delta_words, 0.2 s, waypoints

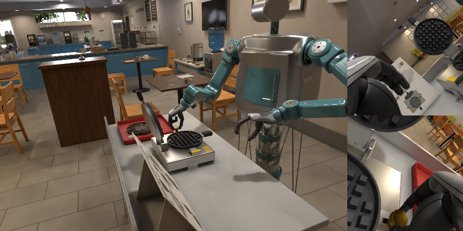R -20 546 1248, 0 100 -1, -100 1 5, 13, tips 15 26 124, 16 65 125, 7 44 63. L 276 463 938, -57 82 -5, 82 57 7, 58, tips 15 -10 124, 21 -83 125, 4 -83 126. Base. Camera 652, -2 35 93, 100 6 0

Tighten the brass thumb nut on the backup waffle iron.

R near 2 cw 28 close 13t503516496i501489497m500500500 L left 1 close 1t500500500m500499500 B500500500
